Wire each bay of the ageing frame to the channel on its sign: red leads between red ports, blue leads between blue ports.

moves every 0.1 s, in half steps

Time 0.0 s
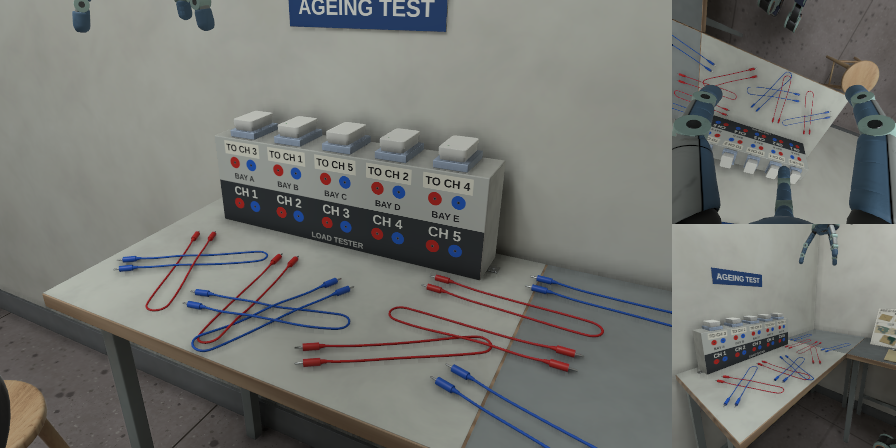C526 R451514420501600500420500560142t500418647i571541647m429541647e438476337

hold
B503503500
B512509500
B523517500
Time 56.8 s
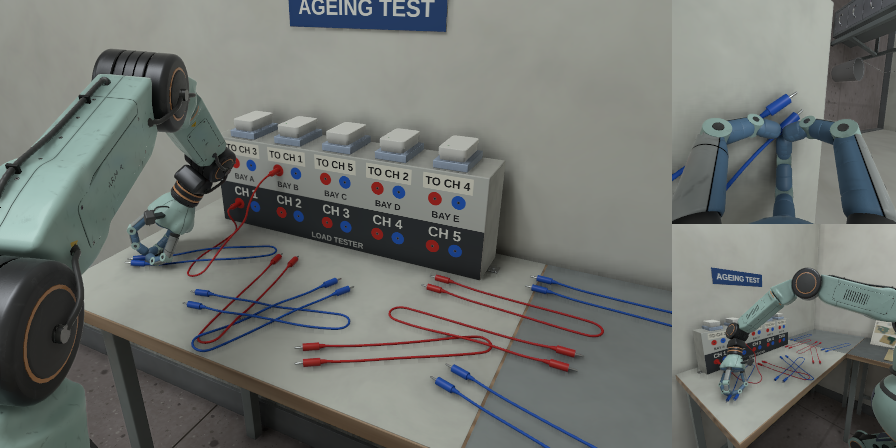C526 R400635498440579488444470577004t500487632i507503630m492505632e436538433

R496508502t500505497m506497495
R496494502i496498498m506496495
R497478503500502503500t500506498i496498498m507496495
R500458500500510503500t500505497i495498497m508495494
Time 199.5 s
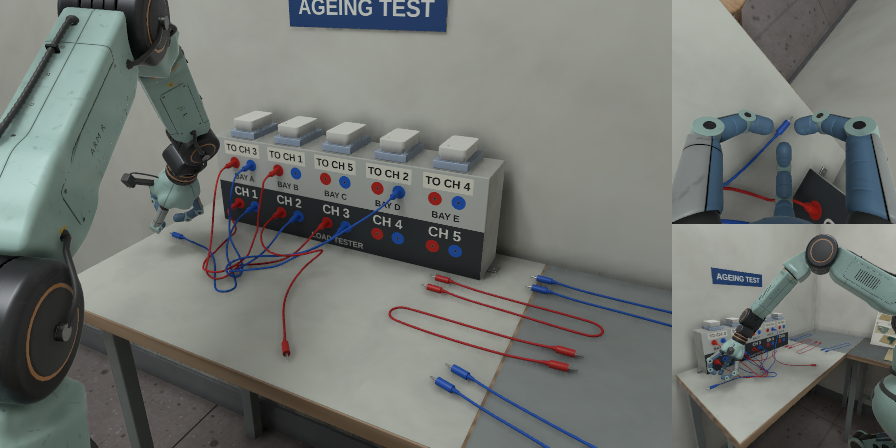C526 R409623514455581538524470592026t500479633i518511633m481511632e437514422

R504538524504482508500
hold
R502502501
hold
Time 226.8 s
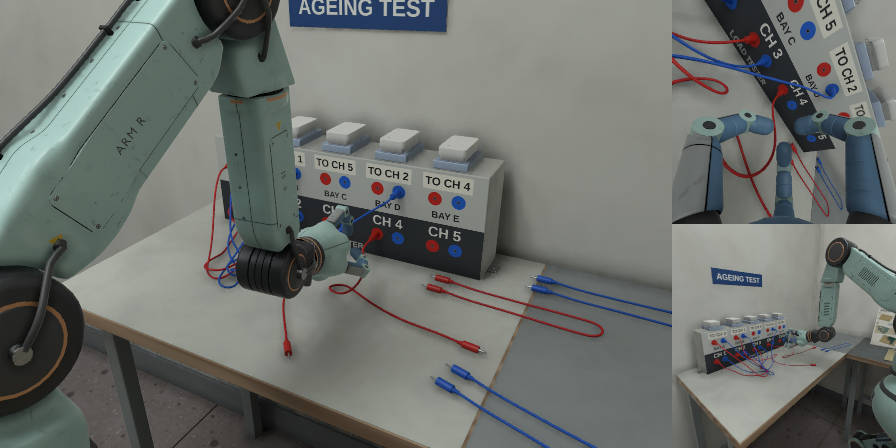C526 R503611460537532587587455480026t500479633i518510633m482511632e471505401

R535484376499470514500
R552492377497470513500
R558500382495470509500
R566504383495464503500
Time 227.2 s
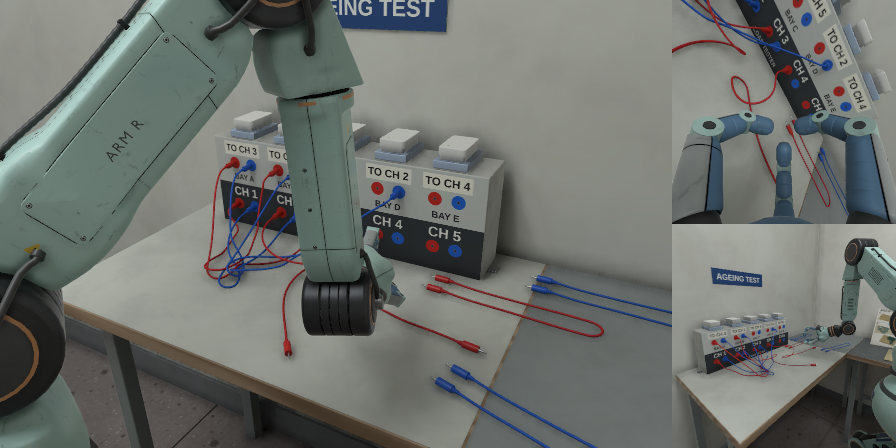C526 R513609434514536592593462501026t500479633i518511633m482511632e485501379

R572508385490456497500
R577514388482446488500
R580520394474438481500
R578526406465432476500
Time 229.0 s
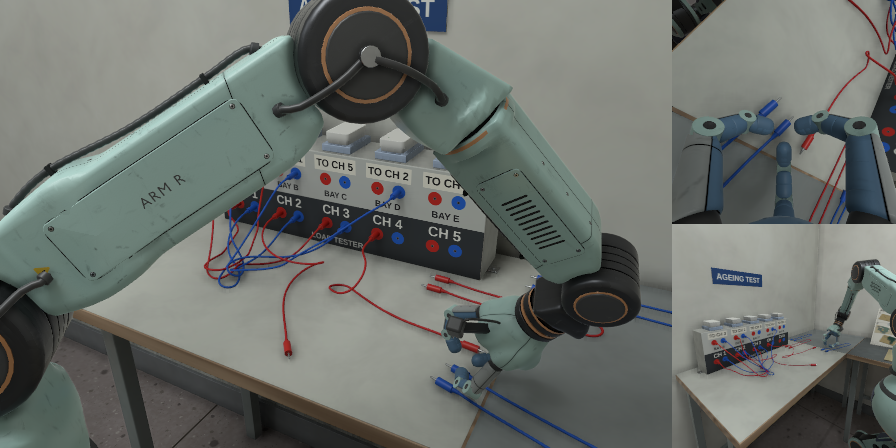C526 R542627402457579544535469589025t500480633i518510633m482510632e505519367

R513534519500498500500t500503499i497498499m503498499
R513532519t500506497i493496496m507496496
R507530511t500498502i502501502m498501502
R502526504
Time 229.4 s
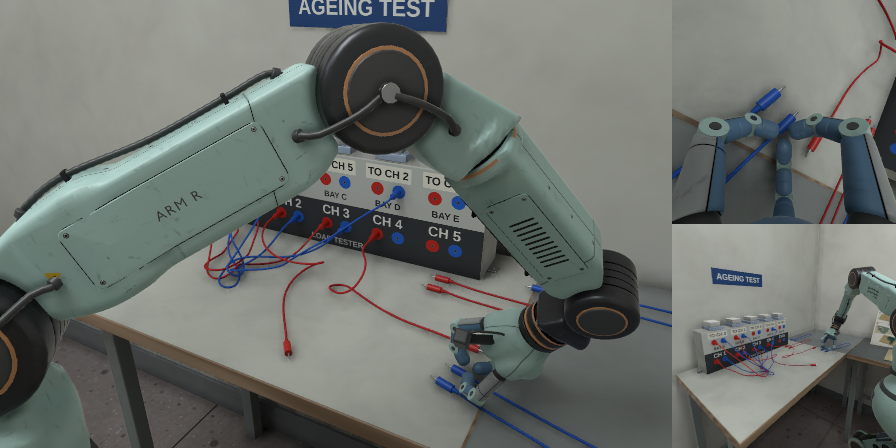C526 R544634405457579544534469589013t500485630i512507630m487507630e509525369

R500516500
R500516500t500496502m497502502
Rt500495503
Rt500502503i496498500m501498502
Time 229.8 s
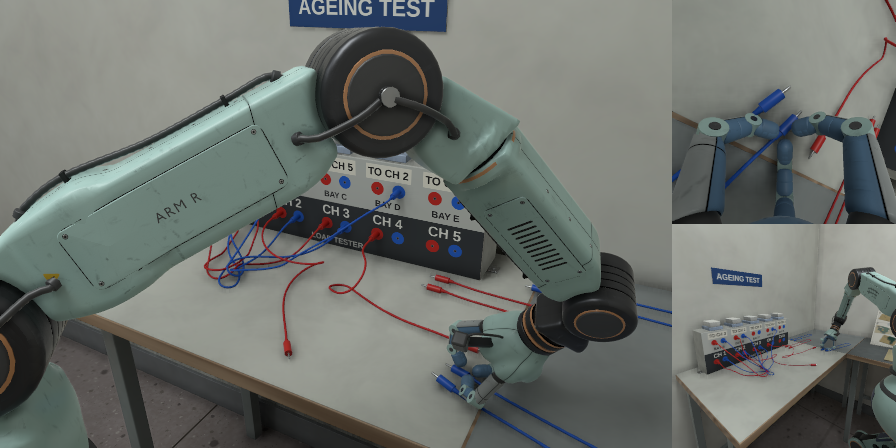C526 R544635405457579543534470589016t500485630i516509632m487509631e509526370

hold
Rt500503502m502498502
Rt500504501i496498500m503496501
R500514503t500504500i496498500m503496500
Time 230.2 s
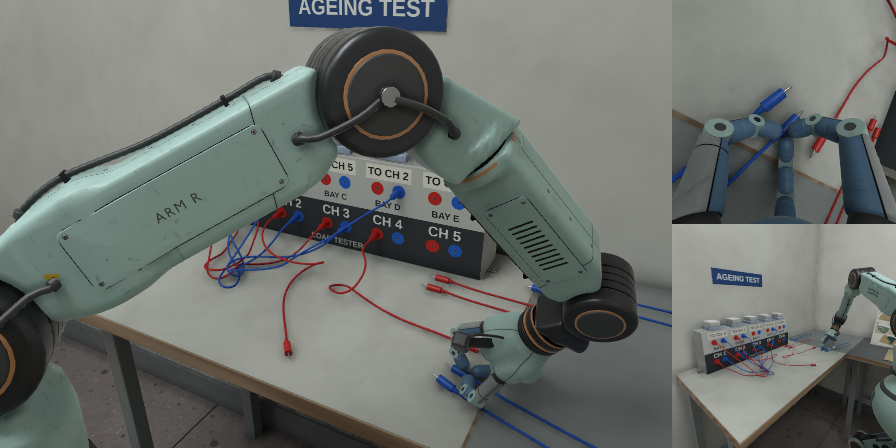C526 R545635405457580543534470589009t500489632i511507632m490509633e509526370

Rt500504501i496498500m503495500
Rt500499501i500499500m499498500
Rt500503498i495496496m504495496
Ri494496496
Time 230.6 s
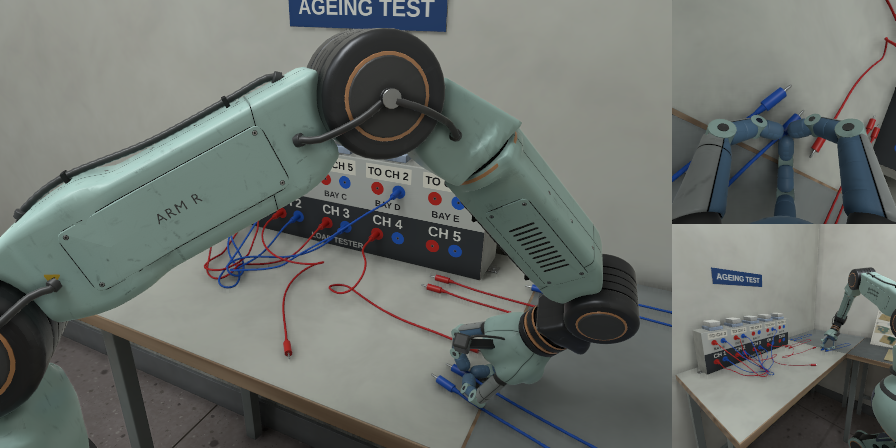C526 R545635405457579543534470589006t500490632i511507632m491508633e509526369

hold
Rt500503498m505495496
hold
Rt500505497i496498499m506494495
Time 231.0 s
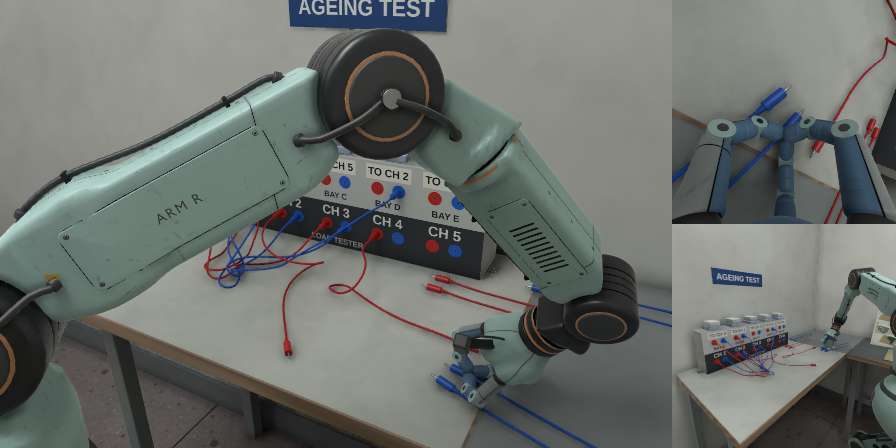C526 R545635404457579543534470589002t500491631i506504629m492507632e509526369

hold
Ri496498499m506493495
Rt500505497i496497498m507493494
R496504505t500506497i495497497
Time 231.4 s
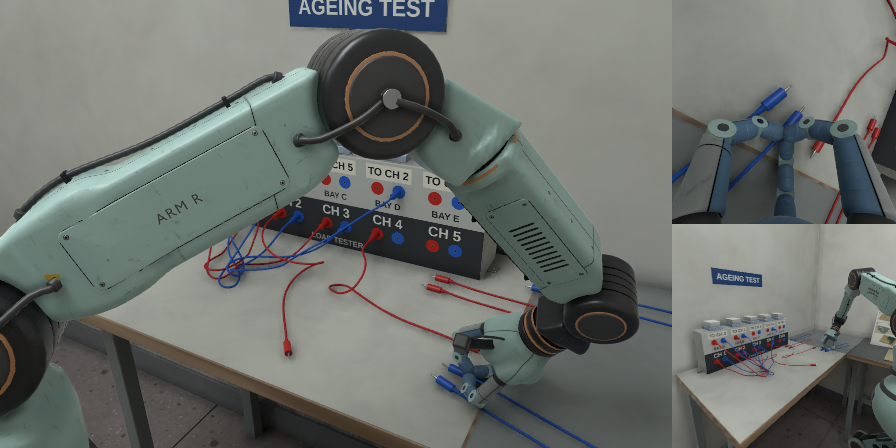C526 R545635404457579543534470589001t500491631i506503629m493507632e509526369

R491490508t500507496i494497496m508492493
R481468510502504501500
R474440510506512499500t500508495i493496495m510492491
R461428509512530502500
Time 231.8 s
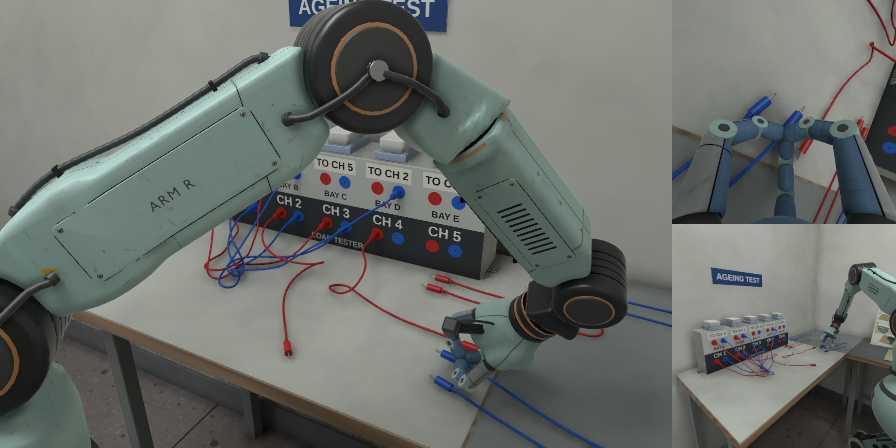C526 R541628407459579546538468587001t500492632i506504630m493507632e505518369

R451432512517554504500
R444440524520572504500t500509494i491495494m511490490
R440454541517578504500i492495494m511491490
R443474559511576506500
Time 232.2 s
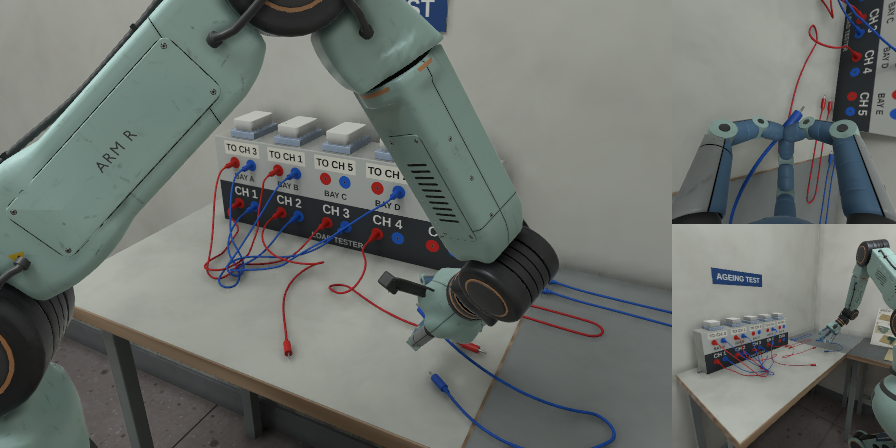C526 R530615413487570570573459554001t500492632i506504630m493507633e490499367

R448492582503572505500t500508495m510491491
R457506599499562504500t500509493i491494493m512490489
R468520611496552505500t500511493i489494492m513489488
R480528618496542505500t500512491i488493490m515489486
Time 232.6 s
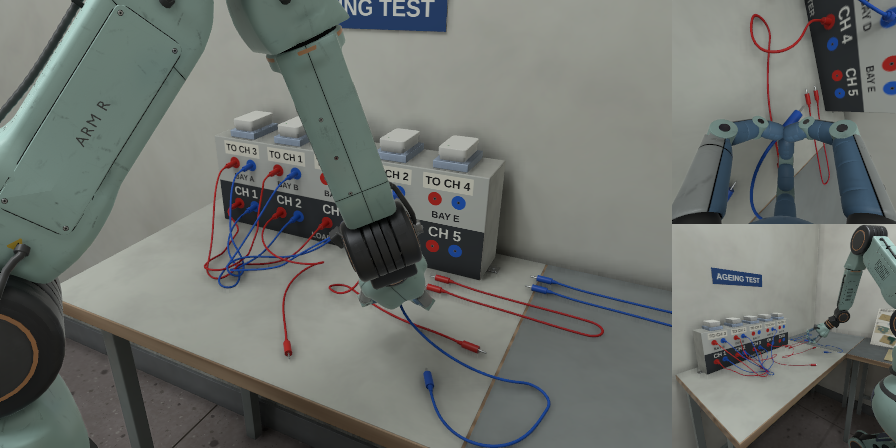C526 R522616434518570569591462514001t500492632i506504630m493507633e476493378

R491532620496534505500
R500528622499526504500m515488486
R507514617500516503500
R508504610
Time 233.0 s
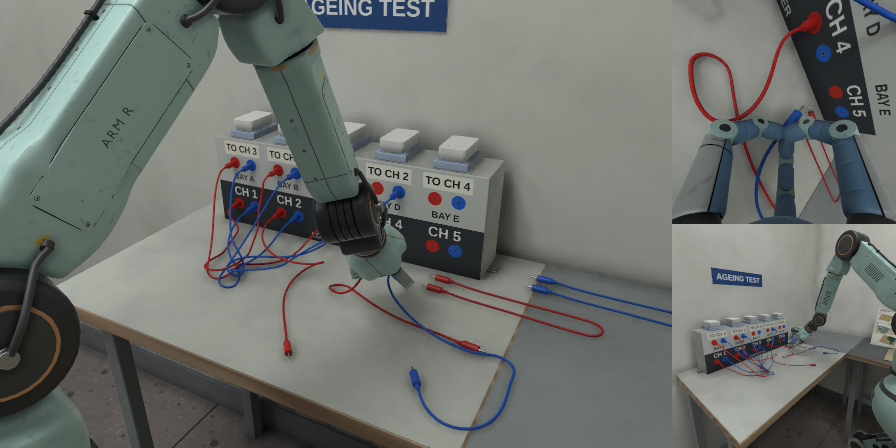C526 R522622459529573562594466497000t500492632i506504630m493507633e473499392

R509500596503502500500
R507500576
R506500559
R504498542t500509493i491495493m511490489
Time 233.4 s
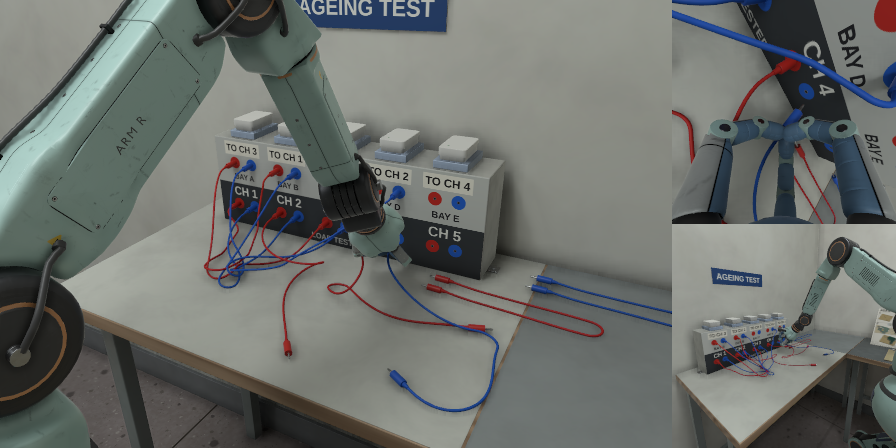C526 R523622475529572562594466496000t500492632i506504630m493507633e472505399

Rt500509494i492495494m511491490
R502498504
hold
hold
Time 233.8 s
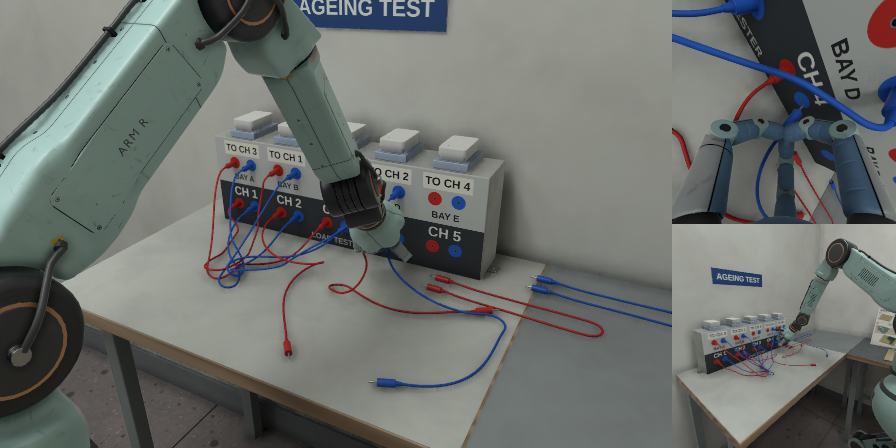C526 R524622479530572563594465496000t500492633i506504630m493507633e472506400

hold
hold
hold
hold
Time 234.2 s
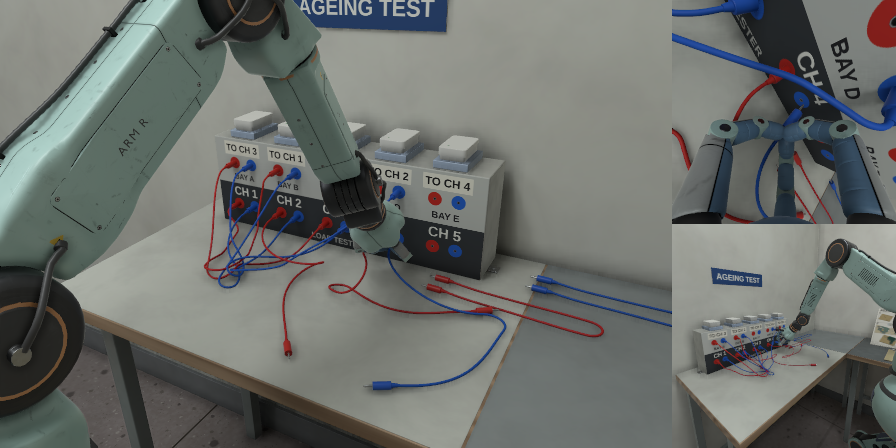C526 R524622479530572563594465496000t500492633i506504630m493507633e472506400

hold
hold
R492502506500510500500
R485504511500522500500
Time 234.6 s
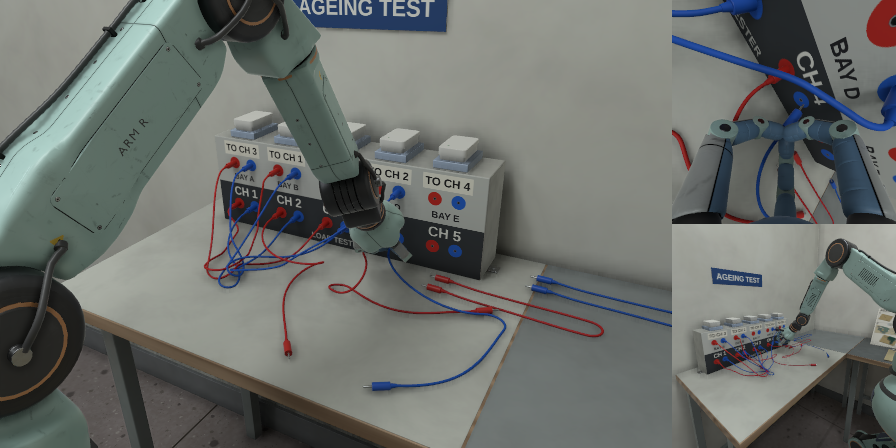C526 R523622479531572562594465493000t500492633i506504630m493507633e472506401

R481504513500526500500
R484504510500524500500
R495506506500516500500
R506510505
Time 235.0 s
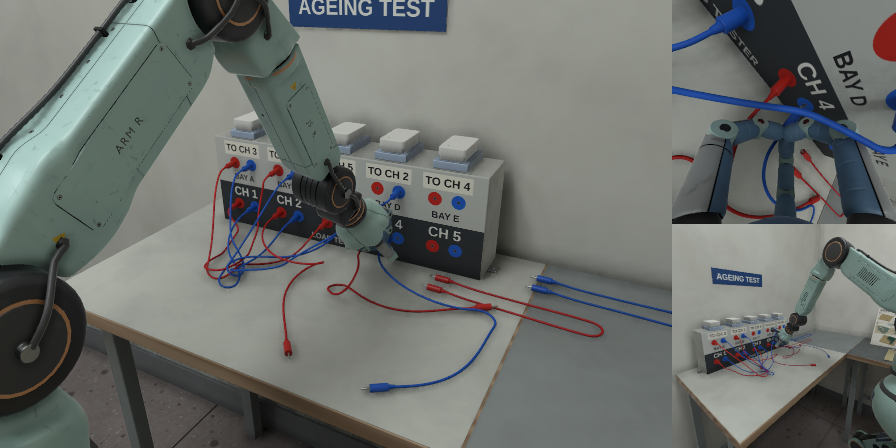C526 R520623481541572556591465478000t500492633i506504630m493507633e468506404

R512510505
R513510503
R511506506
R505502509
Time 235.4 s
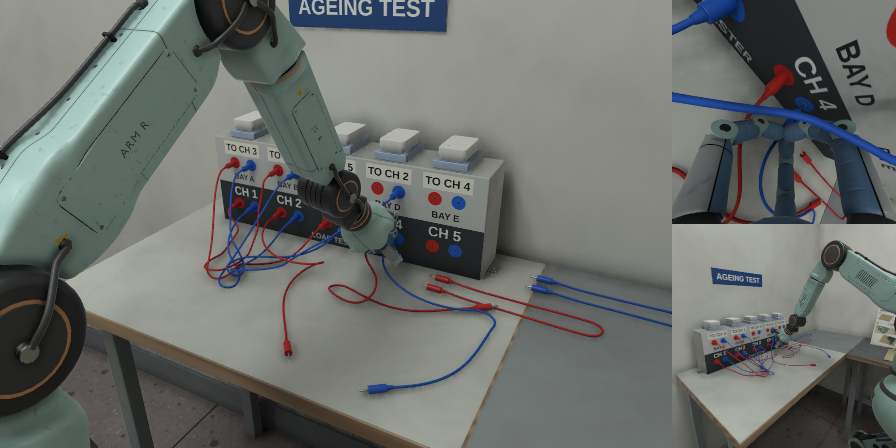C526 R523625482541572556591465477000t500492633i506504630m493507633e469508405

R502500507
Ri491494493m511490489
Rt500511493i489494492m513489488
Rt500512491i488493490m514489486
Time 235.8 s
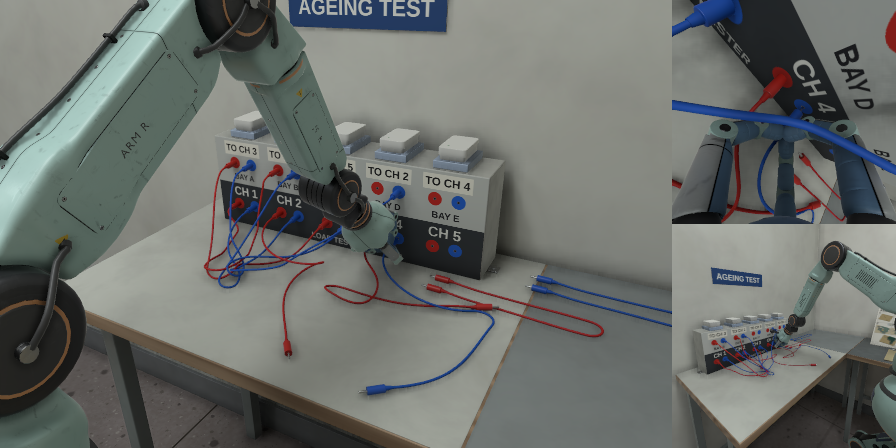C526 R523625483541572556591465478000t500492633i506504630m493507633e469509406

Ri487492489m515488485
hold
R502500504501500498500t500514489i485491487m517487483
R505500504512498492500t500516488i483490485m519486481
R506500505523494485500t500516487i483490484m519486480
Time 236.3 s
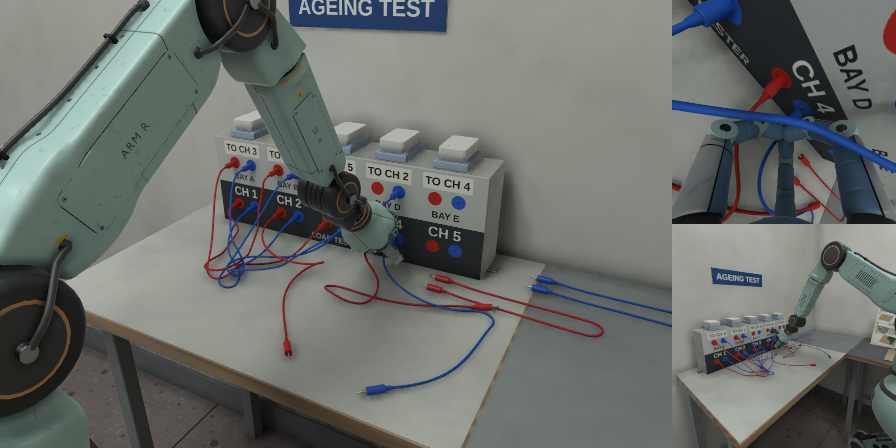C526 R523625483542571557591465477000t500492633i506503631m493507633e470509406

R505500507527492483500
R504498508528492482500m520486479
R505496509529492480500
R506498508531492481500
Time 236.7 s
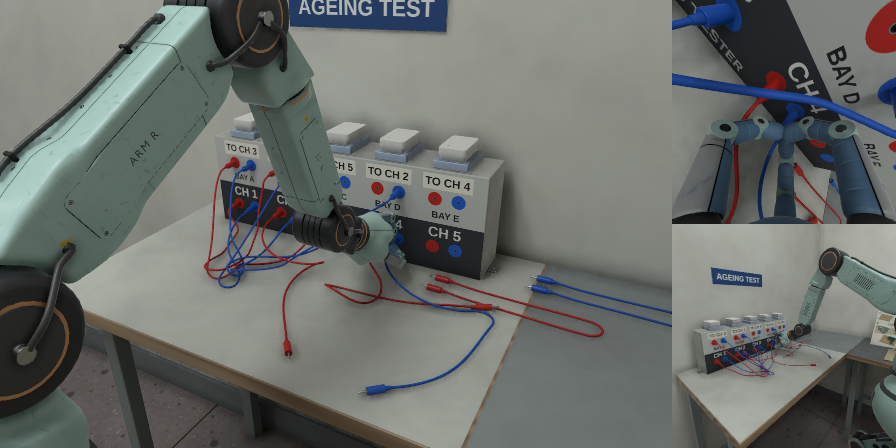C526 R524624484547550573587457474000t500492633i506504631m493507633e473514408

R508498509531492481500
R508498512528492482500
R509498518519494487500
R510498519
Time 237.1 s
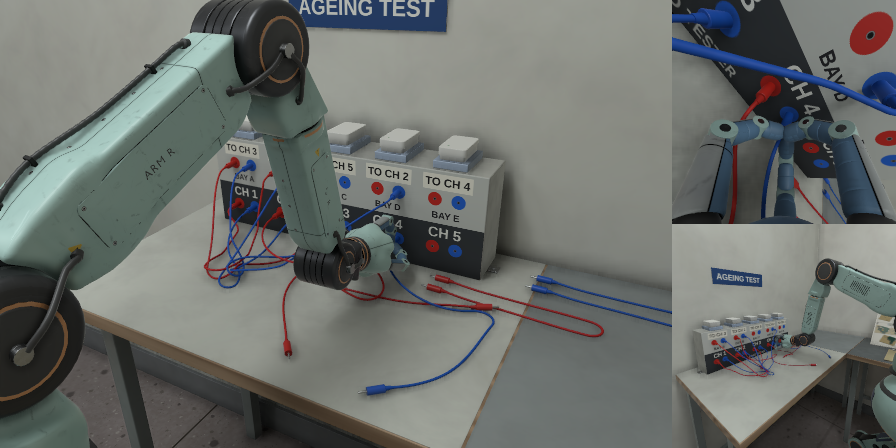C526 R524624485547531583583452471001t500492632i505504631m493507633e477522410

R512494520
R515494526
R517494530
R519494531
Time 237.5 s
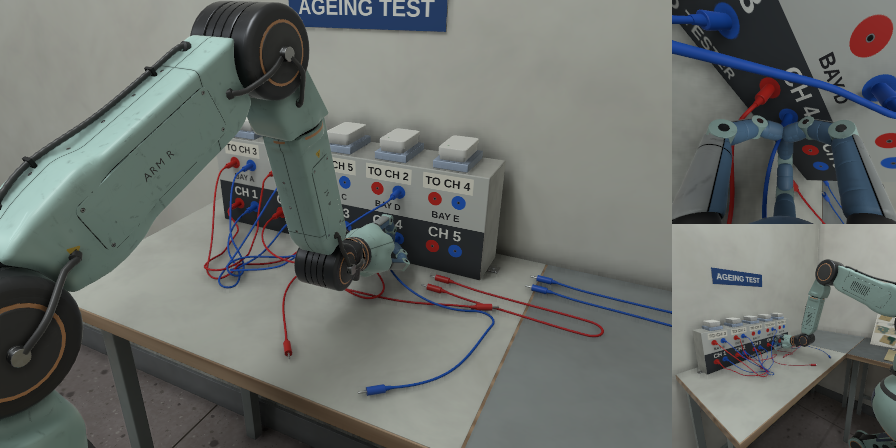C526 R525624485547530583583452471001t500491632i505503630m492506633e477523411

hold
R517496527
hold
hold
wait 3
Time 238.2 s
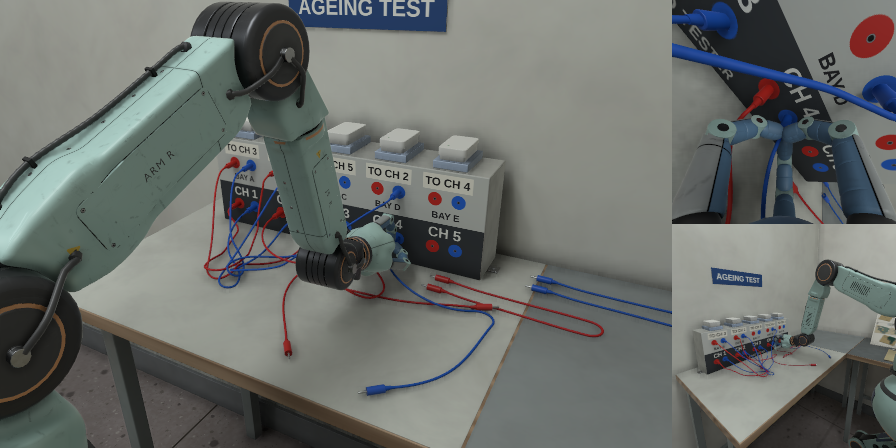C526 R525624486547530583583452471001t500491632i505503629m491506632e477523411

R507496511
R500496497
R498496496
R500496497
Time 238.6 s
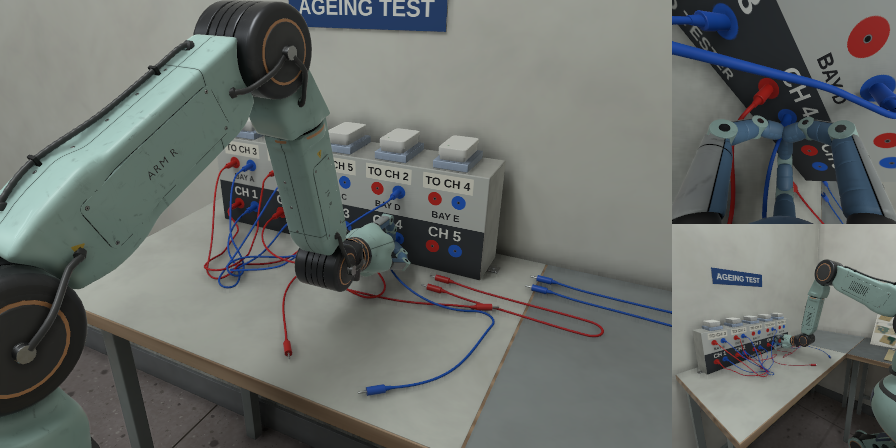C526 R525623485547529583583452471001t500491633i505503630m492506634e477522411

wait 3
R500500500t500515488i486491486m519488481
Rt500506493i495497494m509493490
Rt500495498i507503500m497500497
R497496495t500495499i507504502m496501499
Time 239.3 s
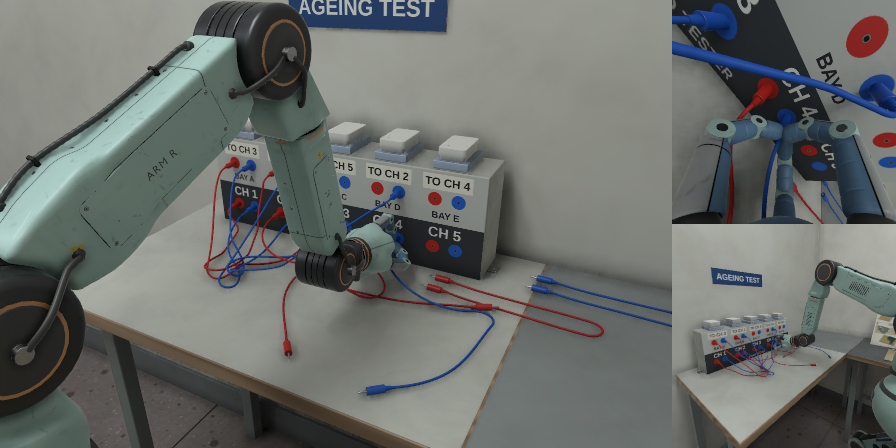C526 R525623485547529583583452470003t500489631i507504629m491506632e477523411

R485488474t500487501i513508503m489505500
R474478453497500497500t500487501
R469468443483494489500t500488501i507504501m494503501
R468460442468486479500t500497500
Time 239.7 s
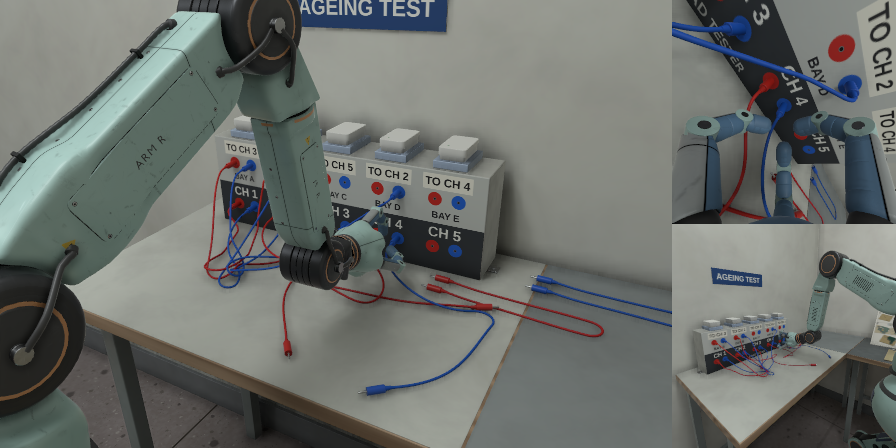C526 R520619477547532583581448474027t500476633i517510632m482510632e475515407

R469456446453478466500t500502500
R473458451444470458500t500504500
R475464458440464456500
R476468460440462456500
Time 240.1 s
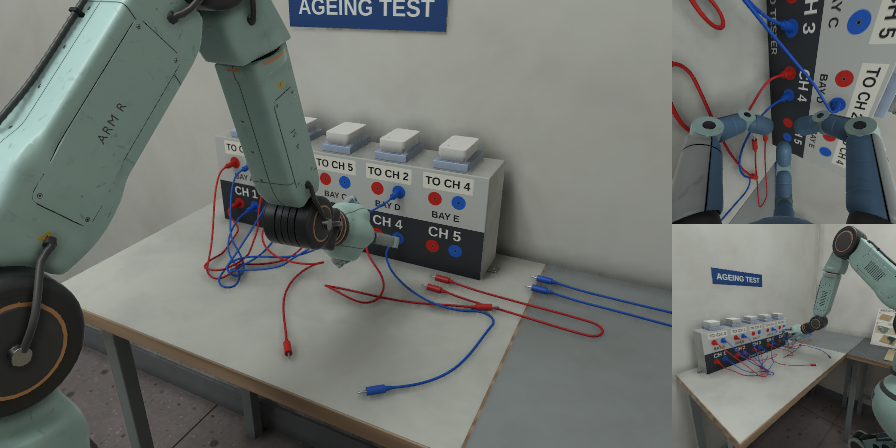C526 R513610465541552575559422521027t500478633i518511633m481510633e467498395

R477470462442458457500
R475472464444454458500
R477478465445452463500
R478484467446452465500
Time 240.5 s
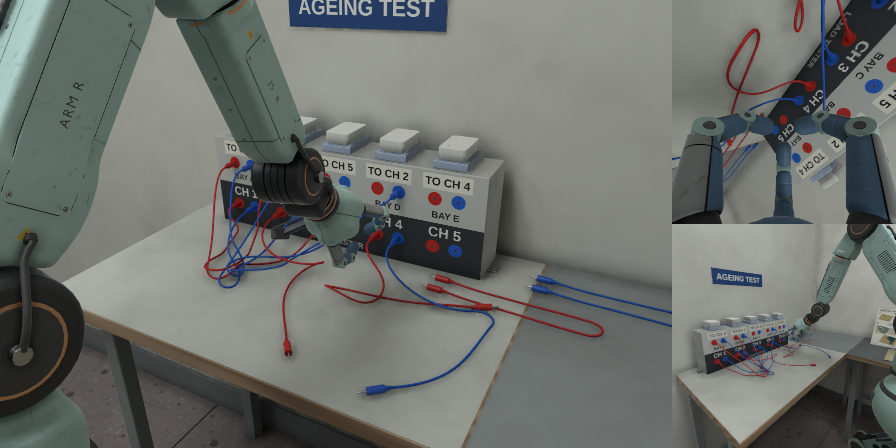C526 R508605456536570562520429568026t500479633i518511633m481510633e458487384

R480486468446448465500
R479488469447446469500
R477492471448442472500
R479496472448442475500
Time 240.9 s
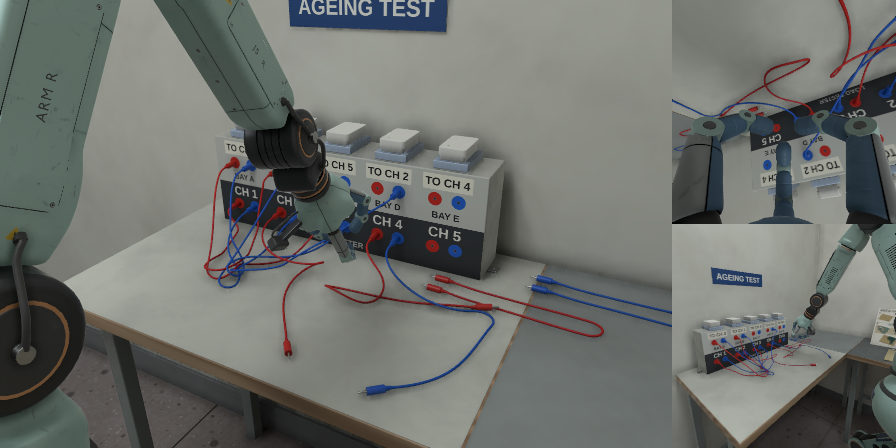C526 R503603449531583546473462588026t500479633i518511633m481510633e452482378

R482498475451444480500
R482502478456448487500
R482504478456446490500
R481506476452438489500
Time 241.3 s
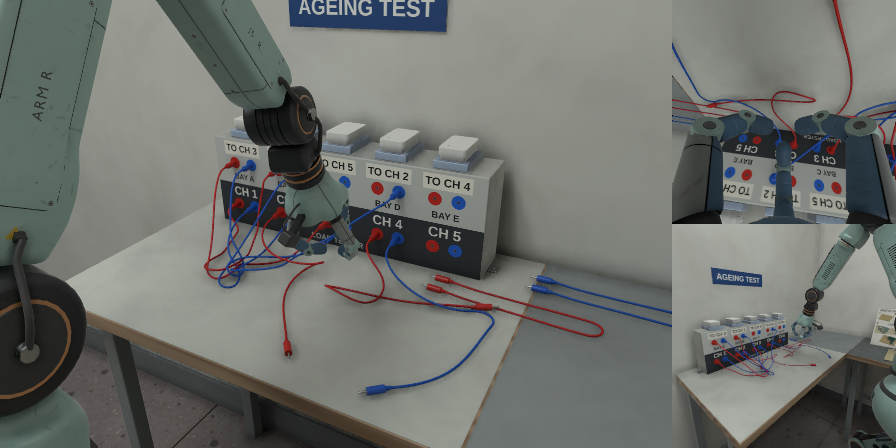C526 R499604443525593527435496576026t500479633i518511633m481510633e451481377

R479510475448432494500
R479514475447432498500
R479518475446432502500
R481520476448432506500
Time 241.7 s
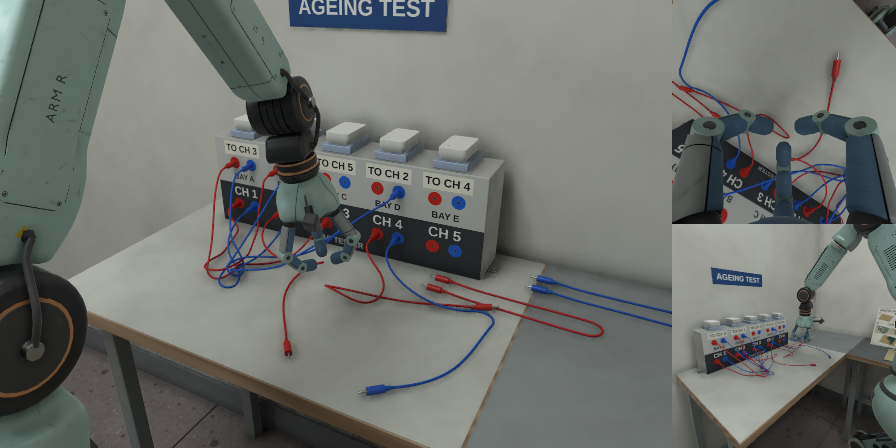C526 R494607437519598499406518530026t500479633i518511633m481510633e452484382

R479524478447432511500
R479530478446434515500
R478534479447436521500
R480536483447438526500
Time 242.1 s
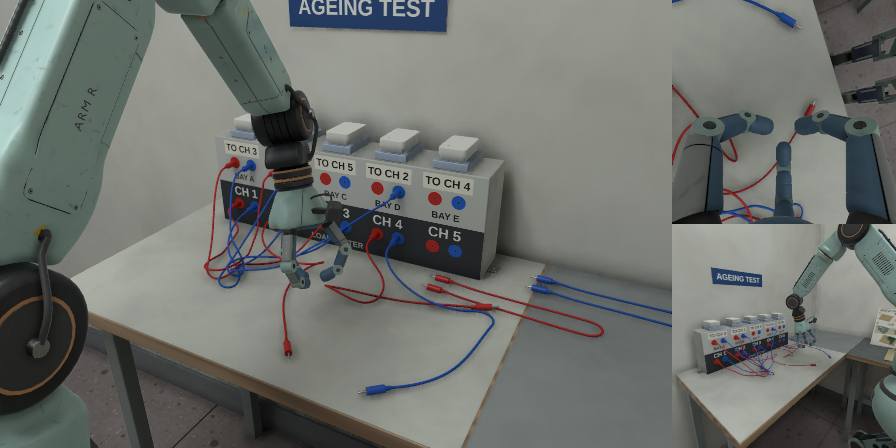C526 R489613431514594468403506476026t500479633i518511633m481510633e455491393

R479542485446440528500
R480544486451448527500
R480546489460458524500
R480546489472472518500
